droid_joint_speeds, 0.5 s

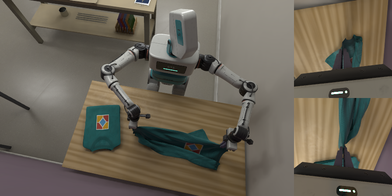R joints 108 31 -105 83 100 -82 -40, 553 -162 159, 13 0 -99, 99 1 13, 5. L joints 106 58 -103 72 96 -87 103, 553 443 158, 13 1 -99, 99 -1 13, 4. Torso joints 323. Base. Camera 825 -18 1384, -38 -8 -92, -21 98 0

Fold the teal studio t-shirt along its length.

[0.24, 0.02, 0.13, 0.02, -0.11, -0.05, 0.02, 1.00, 0.23, 0.06, 0.18, 0.06, -0.09, -0.07, 0.04, 0.96, -0.003, 0.000, 0.000, 0.000]
